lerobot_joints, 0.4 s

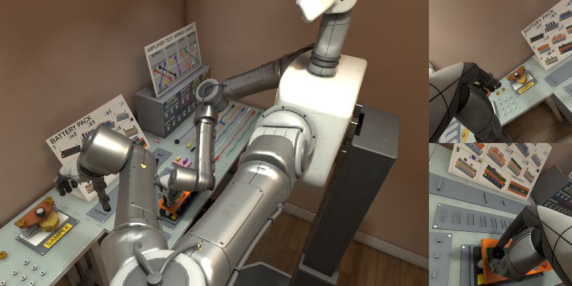R joints 65 4 -108 96 38 -99 152, 462 94 99, 0 0 -100, 85 -53 0, 11, tips 15 32 134, 17 68 136, 7 48 68, -11 47 60. L joints -15 97 6 144 53 -58 64, 464 402 423, 0 0 -100, -100 0 0, 104, tips 9 10 133, 25 -112 135, 7 -113 135, -11 -113 131. Torso joints 929. Base. Camera -19 739 1013, 33 -71 -62, -89 -46 5
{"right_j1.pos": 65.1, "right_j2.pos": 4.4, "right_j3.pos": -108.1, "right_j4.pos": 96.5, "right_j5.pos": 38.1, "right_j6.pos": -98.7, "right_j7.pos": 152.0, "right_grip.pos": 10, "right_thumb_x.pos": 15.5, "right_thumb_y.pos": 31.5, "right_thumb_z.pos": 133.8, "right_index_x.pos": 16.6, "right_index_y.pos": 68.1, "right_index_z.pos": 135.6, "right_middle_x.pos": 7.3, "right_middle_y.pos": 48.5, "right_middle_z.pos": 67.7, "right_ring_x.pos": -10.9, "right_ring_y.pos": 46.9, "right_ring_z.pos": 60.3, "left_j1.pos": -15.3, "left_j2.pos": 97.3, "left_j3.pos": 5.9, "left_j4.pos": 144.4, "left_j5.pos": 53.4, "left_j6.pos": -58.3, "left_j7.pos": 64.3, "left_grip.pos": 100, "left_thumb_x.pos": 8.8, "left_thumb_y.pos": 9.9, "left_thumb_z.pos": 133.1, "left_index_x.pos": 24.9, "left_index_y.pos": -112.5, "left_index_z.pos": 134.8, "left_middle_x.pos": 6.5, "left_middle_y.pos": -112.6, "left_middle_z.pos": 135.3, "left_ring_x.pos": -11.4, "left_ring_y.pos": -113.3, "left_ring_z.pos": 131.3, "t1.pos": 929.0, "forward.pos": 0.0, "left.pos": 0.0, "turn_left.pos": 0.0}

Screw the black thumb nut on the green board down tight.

{"right_j1.pos": 70.2, "right_j2.pos": 8.1, "right_j3.pos": -115.9, "right_j4.pos": 102.3, "right_j5.pos": 29.2, "right_j6.pos": -86.9, "right_j7.pos": 141.7, "right_grip.pos": 12, "right_thumb_x.pos": 15.3, "right_thumb_y.pos": 29.4, "right_thumb_z.pos": 133.9, "right_index_x.pos": 18.0, "right_index_y.pos": 69.0, "right_index_z.pos": 135.9, "right_middle_x.pos": 7.3, "right_middle_y.pos": 48.5, "right_middle_z.pos": 67.7, "right_ring_x.pos": -11.6, "right_ring_y.pos": 46.3, "right_ring_z.pos": 60.0, "left_j1.pos": -15.2, "left_j2.pos": 97.4, "left_j3.pos": 6.0, "left_j4.pos": 144.4, "left_j5.pos": 53.6, "left_j6.pos": -58.3, "left_j7.pos": 64.3, "left_grip.pos": 100, "left_thumb_x.pos": 8.8, "left_thumb_y.pos": 9.9, "left_thumb_z.pos": 133.1, "left_index_x.pos": 24.9, "left_index_y.pos": -112.5, "left_index_z.pos": 134.8, "left_middle_x.pos": 6.5, "left_middle_y.pos": -112.6, "left_middle_z.pos": 135.3, "left_ring_x.pos": -11.4, "left_ring_y.pos": -113.3, "left_ring_z.pos": 131.3, "t1.pos": 928.1, "forward.pos": 0.0, "left.pos": 0.0, "turn_left.pos": 0.0}
